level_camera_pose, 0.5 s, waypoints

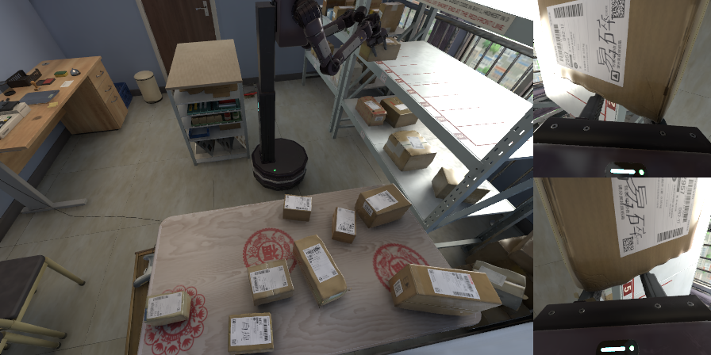R 714 560 1562, 55 83 8, 82 -56 14, 54. L 689 561 1714, 55 83 10, -82 56 -14, 53. Base. Camera 1681, -2 75 66, 100 2 0
R679640641555583508582444514054 L672640678555583510418556486053 B500500500

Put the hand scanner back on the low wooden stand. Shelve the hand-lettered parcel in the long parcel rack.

R678639643556582509581443514054 L672639676556582510419557486053 B521500499
